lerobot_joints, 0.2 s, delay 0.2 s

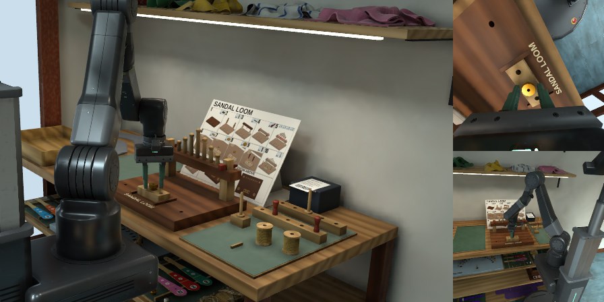R joints -44 40 99 0 41 161, 421 255 75, 0 0 -100, -89 46 0, 36. Torso joints 480. Base. Camera -524 -1056 626, 66 70 -26, 73 -68 5
{"j1.pos": -43.7, "j2.pos": 39.8, "j3.pos": 99.1, "j4.pos": 0.1, "j5.pos": 40.9, "j6.pos": 161.1, "grip.pos": 33, "t1.pos": 480.4, "forward.pos": 0.0, "left.pos": 0.0, "turn_left.pos": 0.0}

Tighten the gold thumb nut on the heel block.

{"j1.pos": -43.5, "j2.pos": 39.7, "j3.pos": 99.1, "j4.pos": 0.0, "j5.pos": 41.3, "j6.pos": 113.0, "grip.pos": 33, "t1.pos": 480.4, "forward.pos": -0.1, "left.pos": 0.0, "turn_left.pos": 0.0}
